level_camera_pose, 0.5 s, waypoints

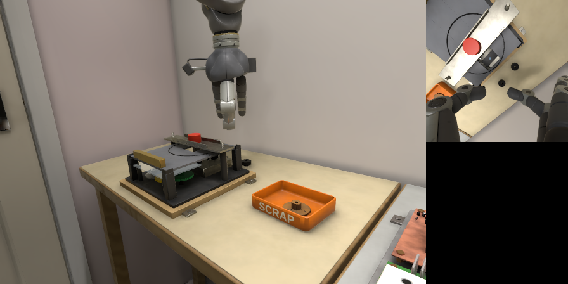R 34 116 598, 0 100 1, 10 -1 99, 40, tips 0 -33 158, 30 122 160, 0 30 161, -30 125 157. Camera 1028, -2 25 97, 100 7 0
R508529400500600501510499599040t500500500i500500500m500500500r500500500

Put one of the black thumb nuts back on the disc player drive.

R518546404499600502478498598040i500503497
